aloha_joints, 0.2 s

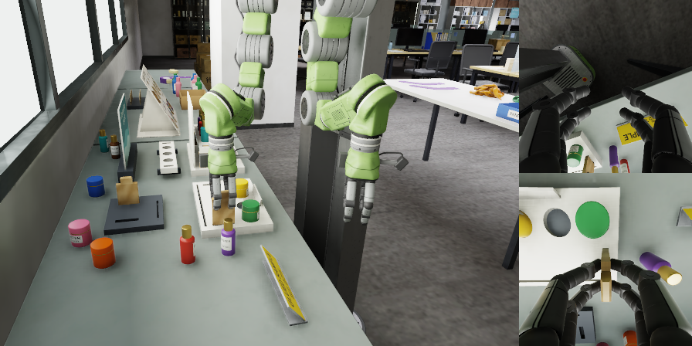R joints -49 11 10 88 54 -139 28, 356 129 84, -1 1 -100, 27 96 1, 5, tips 19 -10 146, 18 11 146, -18 11 146, -18 -10 146. L joints 70 -45 37 121 62 -150 -139, 144 376 130, 0 0 -100, 65 76 0, 45, tips 18 31 146, 18 -30 146, -18 -30 147, -18 31 146. Torso joints 797. Base. Camera 708 912 536, -46 -79 -39, -87 49 3
[1.229, -0.783, 0.648, 2.118, 1.079, -2.617, -2.427, 0.36, 0.018, 0.031, 0.146, 0.018, -0.030, 0.146, -0.018, -0.030, 0.147, -0.018, 0.031, 0.146, -0.863, 0.187, 0.177, 1.530, 0.940, -2.426, 0.494, 0.04, 0.019, -0.010, 0.146, 0.018, 0.011, 0.146, -0.018, 0.011, 0.146, -0.018, -0.010, 0.146, 0.797, 0.000, 0.000, 0.000]

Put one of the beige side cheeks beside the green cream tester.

[1.229, -0.783, 0.648, 2.118, 1.079, -2.617, -2.427, 0.36, 0.018, 0.031, 0.146, 0.018, -0.031, 0.146, -0.018, -0.030, 0.147, -0.018, 0.031, 0.146, -0.864, 0.192, 0.159, 1.521, 0.911, -2.385, 0.467, 0.00, 0.019, 0.017, 0.130, 0.018, -0.029, 0.119, -0.018, -0.027, 0.120, -0.018, 0.028, 0.120, 0.797, 0.000, 0.000, 0.000]
